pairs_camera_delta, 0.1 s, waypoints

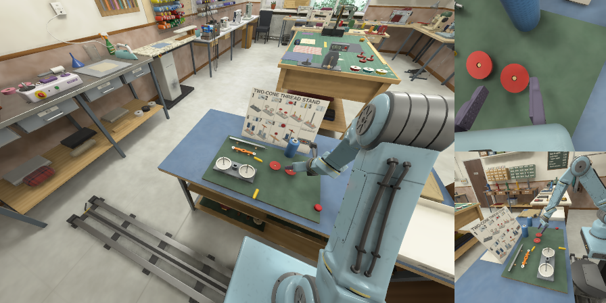R 367 73 747, -7 13 99, 99 -9 8, 69. Base. Head 23 48. Camera 676, 0 -67 -74

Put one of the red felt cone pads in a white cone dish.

position x=+0 y=+3 z=+18 rotation rx=+0.0 ry=+0.0 rz=+0.2 | base forward=+0 left=+0 turn_left=+0.0 | head pan=-0.3 tilt=+0.0
